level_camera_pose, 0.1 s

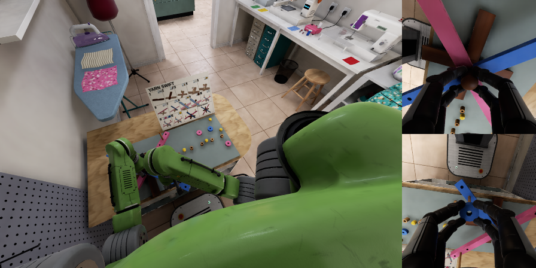R -115 626 135, 0 100 1, -83 0 -56, 13, tips 19 -14 145, 18 15 146, -18 15 146, -18 -14 146. L -301 714 207, 1 100 0, -69 0 73, 8, tips 18 12 147, 18 -11 146, -18 -10 145, -18 10 146. Base. Camera 818, 0 86 51, 100 0 0
R471656284500600501417500444013t500500500i500500500m500500500r500500500 L425679302501600500431500573008t500500500i500500500m500500500r500500500 B500500500

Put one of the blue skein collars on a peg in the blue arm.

R471657284500600500417500444001t499508497i502485494m502486495r502516494 L425679302501600500431500573000t499497499i502505498m502502499r502497499
